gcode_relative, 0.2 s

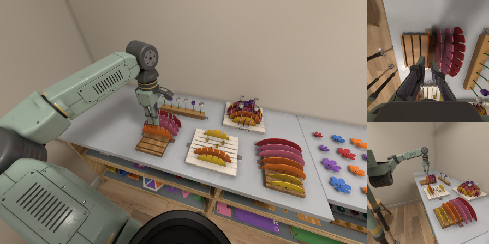R 668 86 119, 0 -1 -100, 94 -35 0, 14. Base. Camera 238 -4 514, 72 -4 -70, -6 -100 0

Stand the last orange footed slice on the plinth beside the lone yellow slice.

G91 G1 X1.4 Y3.2 Z-7.5
